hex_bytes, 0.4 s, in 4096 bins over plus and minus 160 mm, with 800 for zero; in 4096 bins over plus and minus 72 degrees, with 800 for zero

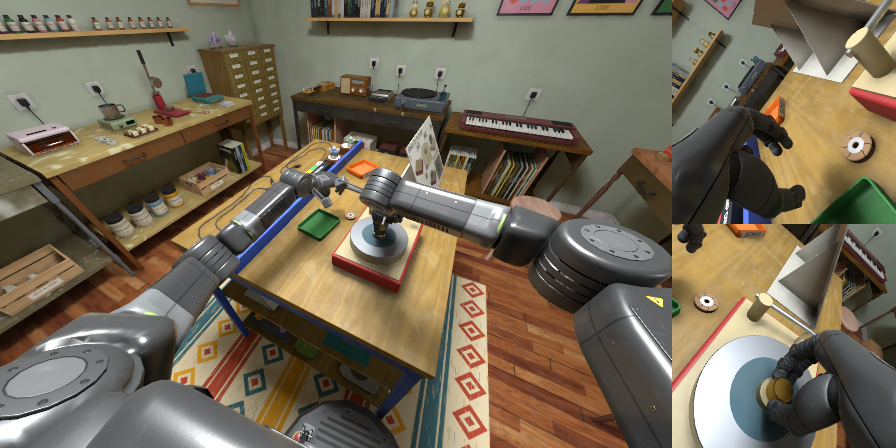R 127 448 468, -1 100 0, 50 0 87, 20, tips 15 29 124, 24 64 125, 6 65 125, -9 40 58, -21 40 53. L -11 490 680, 11 91 39, -68 36 -64, 43, tips 15 -18 124, 24 -76 126, 6 -76 125, -10 -40 66, -21 -40 59. Base. Camera 577, 0 68 73, 100 0 0

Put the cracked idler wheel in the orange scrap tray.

8027FB8067FF7F9B3CEDC7F377982281085481380685981C8008008007FA8107EF7FB8038018008008008E4800800800800800800800800800800800800800800800800800800
